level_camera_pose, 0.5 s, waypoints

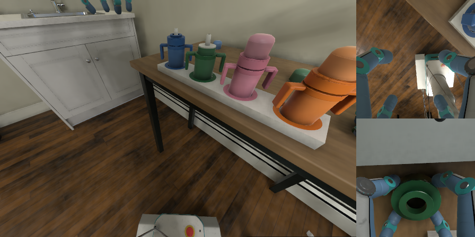R 395 181 142, 0 100 -1, -100 0 4, 57, tips 0 -34 124, 35 0 123, 0 36 124, -35 0 124. L -173 14 421, 0 100 0, 78 0 63, 77, tips 0 46 122, 45 0 123, 0 -45 123, -45 0 123. Base. Camera 1000, 0 71 71, 100 0 0
R599545285500600499400500504057t500500500i500500500m500500500r500500500 L457503355500600500578500563077t500500500i500500500m500500500r500500500 B500500500

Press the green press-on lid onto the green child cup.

R598529286500600499400500504038t500529486i461500480m500461479r539500479 L457503355500600500578500563078m500499500r499500500
